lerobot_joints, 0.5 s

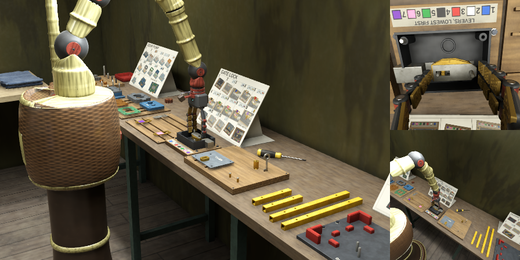R joints -5 29 40 90 1 21 -10, 552 48 58, 0 0 -100, -25 97 0, 84. Torso joints 410. Base. Camera -19 -1983 801, 25 91 -33, 96 -27 -1
{"j1.pos": -5.1, "j2.pos": 29.0, "j3.pos": 40.0, "j4.pos": 90.0, "j5.pos": 0.8, "j6.pos": 20.8, "j7.pos": -10.3, "grip.pos": 63, "t1.pos": 409.7, "forward.pos": 0.0, "left.pos": 0.0, "turn_left.pos": 0.0}

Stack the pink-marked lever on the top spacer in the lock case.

{"j1.pos": -9.2, "j2.pos": 23.6, "j3.pos": 40.5, "j4.pos": 94.8, "j5.pos": 0.4, "j6.pos": 20.9, "j7.pos": -24.4, "grip.pos": 70, "t1.pos": 409.8, "forward.pos": 0.1, "left.pos": -0.1, "turn_left.pos": 0.0}
